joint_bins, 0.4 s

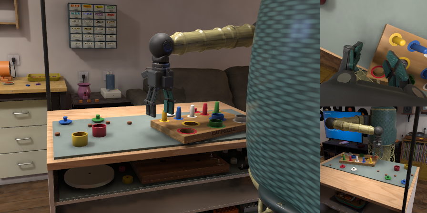R joints 92 33 84 117 89 85 -92, 606 0 99, -1 0 -100, -6 -100 0, 66. Torso joints 619. Camera -240 675 380, 76 -61 -24, -62 -79 2

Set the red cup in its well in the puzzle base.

127 92 129 86 131 127 122 151 130
